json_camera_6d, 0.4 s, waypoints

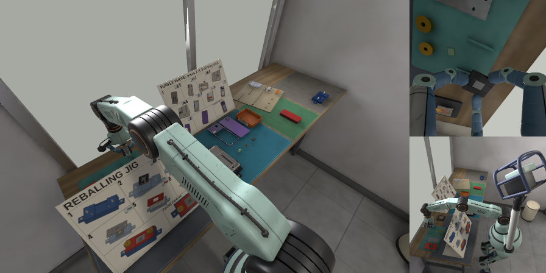R -358 68 853, 0 69 73, -56 -60 57, 40, tips 0 -26 131, 26 13 132, -26 13 132. Base. Camera 720, 0 -69 -72
{"arm": {"position": [-0.358, 0.068, 0.853], "rotation": [-0.827, 0.409, -0.385, -0.562, -0.602, 0.568], "gripper": 0.040, "thumb": [0.000, -0.026, 0.131], "index": [0.026, 0.013, 0.132], "middle": [-0.026, 0.013, 0.132]}, "base": [0.000, 0.000, 0.000]}

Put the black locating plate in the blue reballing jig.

{"arm": {"position": [-0.233, 0.006, 0.835], "rotation": [-0.797, 0.435, -0.419, -0.604, -0.579, 0.548], "gripper": 0.025, "thumb": [0.000, -0.022, 0.130], "index": [0.008, 0.009, 0.123], "middle": [-0.008, 0.010, 0.123]}, "base": [0.000, 0.000, 0.000]}
